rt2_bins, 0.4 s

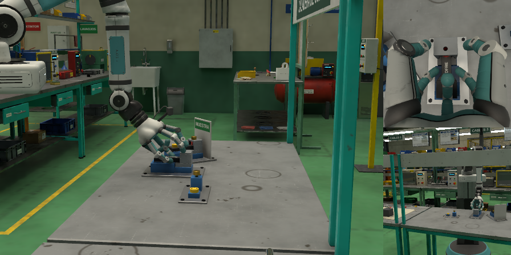R 569 66 61, 65 -17 -74, -75 -32 -58, 57, tips 0 -62 147, 58 -19 146, 16 22 147, 13 -17 93, -26 -8 147. Base. Camera 271 -1559 432, 22 96 -16, 98 -22 0

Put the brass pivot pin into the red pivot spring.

0 128 128 143 128 128 128 163 128 128 128 128 128 128 128 128 128 128 128 128 128 128 128 128 128 128
